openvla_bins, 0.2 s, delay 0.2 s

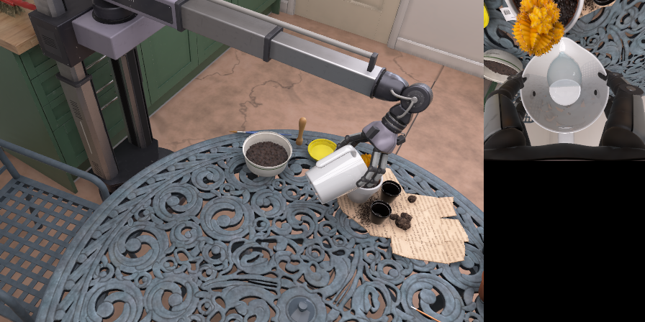R 307 16 1181, -51 70 49, 35 70 -62, 107, tips 18 -63 147, 18 61 147, -18 60 148, -18 -60 148. Camera 1803, 2 -66 -75

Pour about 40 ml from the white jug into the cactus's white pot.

129 128 127 126 127 129 186 128 128 128 128 128 128 128 128 128 128 128 128
